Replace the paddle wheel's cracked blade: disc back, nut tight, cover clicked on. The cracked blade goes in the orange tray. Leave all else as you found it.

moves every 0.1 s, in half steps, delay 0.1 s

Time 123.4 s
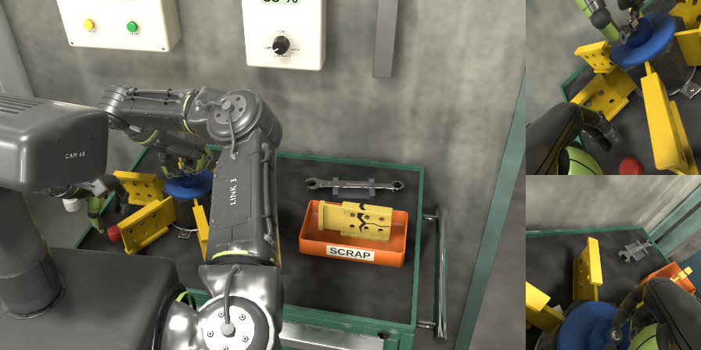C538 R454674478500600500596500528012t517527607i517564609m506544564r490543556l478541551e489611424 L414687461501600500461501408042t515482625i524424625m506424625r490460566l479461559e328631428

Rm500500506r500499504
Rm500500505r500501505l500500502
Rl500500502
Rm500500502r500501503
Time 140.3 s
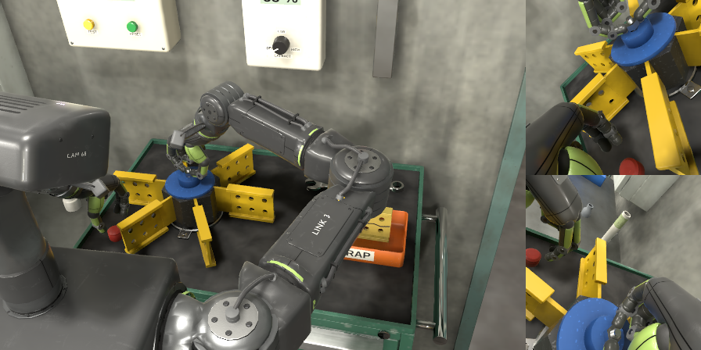C538 R454675479500600499426501567005t518533606i518561608m507544568r491540560l479540554e530632416 L414687462501600500461500408042t515482625i524424625m506424625r490460566l479461559e328631428

R502494496502586501500t500502499i501495498m500500497r499501498l500501498e483478508
R500494496501590503500t500501499i501496498
R500496496501600503500i501497498m499500500r499502500l500501500
R500496496500606500500t500500499i500498498m500500502r500501502l500500502e429474533
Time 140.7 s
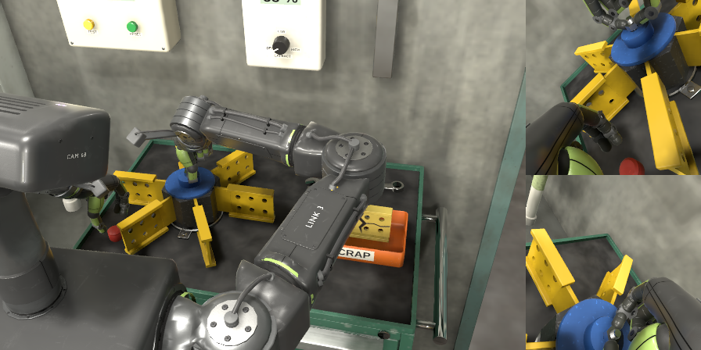C538 R455675478500600499483501598005t518532607i518561608m507544564r490540558l479541552e528627416 L414687462500600500461501408042t515482625i524424625m506424625r490460566l479461559e328631428

R497496497500608500500i500498499m500500504r500501503l500499503
R497496497500606500500m500500504r500500503
R499496497500606500500t501502499i501497499m500500502e401498531
R499498497500606500500t501503499i501496498m500500499r500500499l501500499e399484522
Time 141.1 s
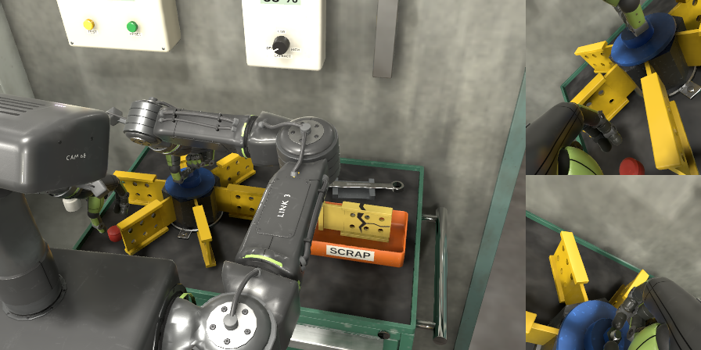C538 R455674478500600500558500582006t517532606i518561608m506544568r490541561l478540555e512623423 L414687461500600500461501408042t515482625i524424625m506424625r490460566l479461559e328631428

R499500497500608500500t501504499m500500498e398486515
R500498496498584499500t500502499i500498499m500500499r500500499l500500499
R500498496498544499500t500499500i500501500m500500501r500500501l500500501
R502500496497516501500t500497501i499503500
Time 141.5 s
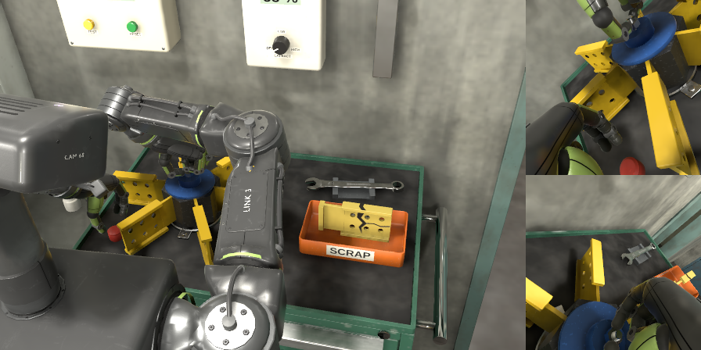C538 R454674478501600500596499528005t517532606i518561608m506544567r490541560l478540554e493622427 L414687462501600500461501408042t515482625i524424625m506424625r490460566l479461559e328631428

R502500496499504502500t500495501i499504500l500500501
hold
Rt500499499i500503500m500500502r500500501l500500501
R502498496m500500504r500500502l501499502
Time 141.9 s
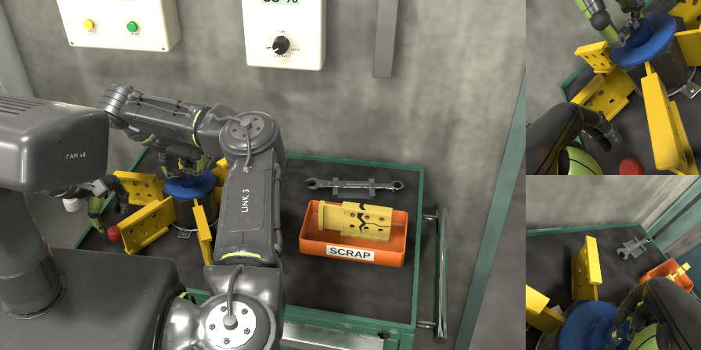C538 R454674478500600500597500525012t517527607i517565608m506544568r490541561l478540555e491623427 L414687461501600500461501408042t515482625i524424625m506424625r490460566l479461559e328631428

Rm500500504r500499503l501499503
R503498497500490500500m500500503r500499503
R503496499500450500500m500500502r500500502l500500502e534468491
R504496500500412500500r500500502
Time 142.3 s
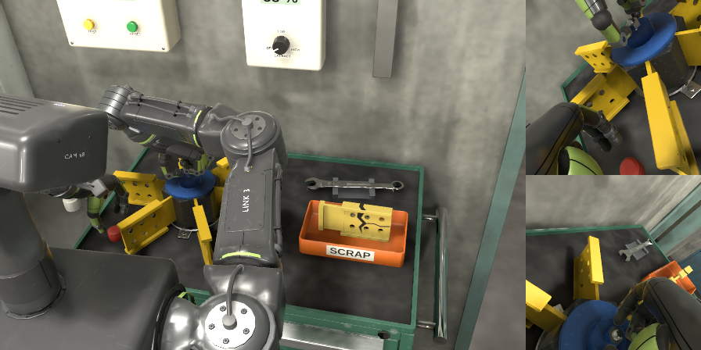C538 R454675478500600500595500532012t517528606i518566608m506544573r490540564l479539558e492622427 L414687462501600500461501408042t515482625i524424625m506424625r490460566l479461559e328631428

R506496496500396500500m500500501
R503498497500394500500
R503498499500394500500
R503498499500394500500
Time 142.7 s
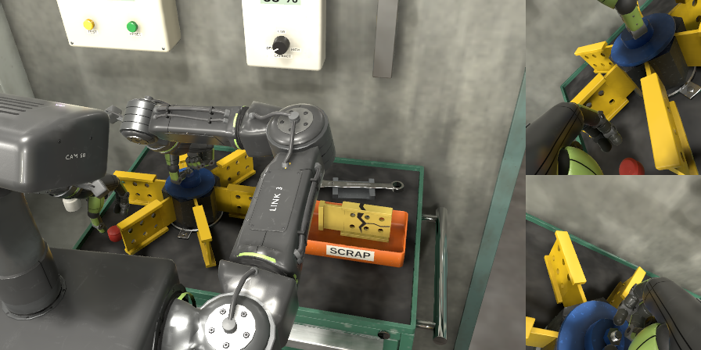C538 R455674478500600499546500589012t517528606i518566608m506544574r490540566l478539559e509618423 L414687461501600500461501408042t515482625i524424625m506424625r490460566l479461559e328631428

R500498500502394501500e582520468
R500498500502396501500
R503498499500404500500
R504498502500414500500
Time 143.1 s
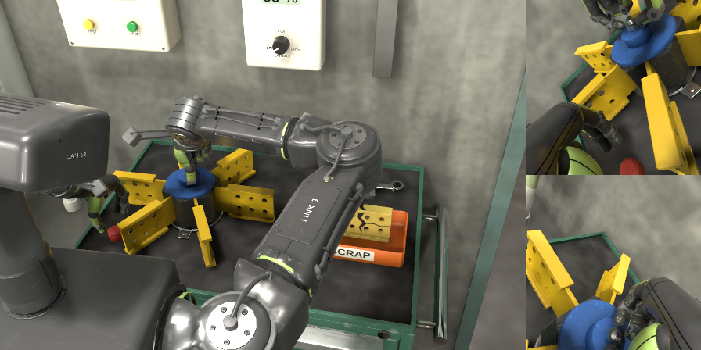C538 R454675478501600500470501595012t517528606i518566608m506544574r490540566l478539559e527621416 L414687462501600500461501408042t515482625i524424625m506424625r490460566l479461559e328631428

R502498501500418500500
R502498501500418500500
R500498500500418500500
R498500499500412500500e466556524
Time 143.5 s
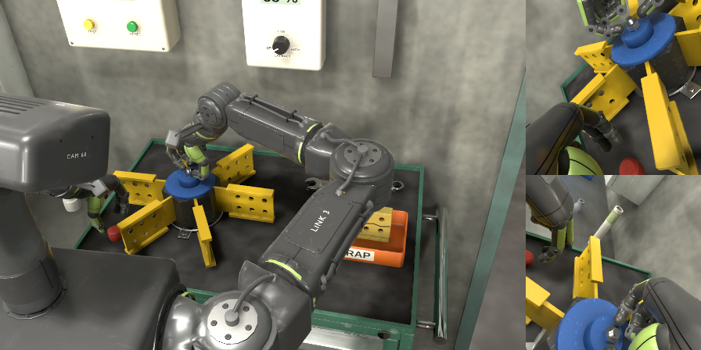C538 R455674479500600499420501561012t517528606i518566608m506544574r490540566l478539559e531629415 L414687462501600500461501408042t515482625i524424625m506424625r490460566l479461559e328631428

R499500497500404500500
R500502496500398500500
R499498497501396498500t501502500i500497500
R497500497501420498500t501505500i501495500
